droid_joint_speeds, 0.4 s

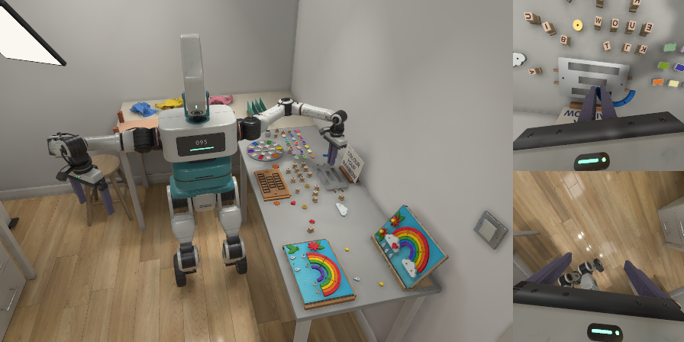R joints 142 83 -113 113 107 -114 72, 329 -420 233, 0 0 -100, -64 -77 0, 128. L joints 93 133 -86 98 -91 96 -113, 83 670 91, 0 0 -100, -98 -22 0, 11. Torso joints 301. Base. Camera 1349 -91 1064, -78 22 -59, 26 97 2

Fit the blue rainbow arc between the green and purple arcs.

[0.00, 0.00, 0.00, 0.00, 0.00, 0.00, 0.00, 0.00, 0.00, 0.00, 0.00, 0.00, 0.00, 0.00, 0.00, 1.00, 0.000, 0.275, 0.000, 0.007]
